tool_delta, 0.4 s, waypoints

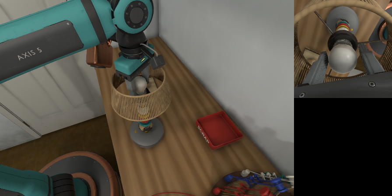R -48 340 340, 0 100 0, -57 0 -82, 57. Camera 1441, -6 76 65, 100 7 0

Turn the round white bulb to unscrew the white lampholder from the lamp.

R501499500500500619500
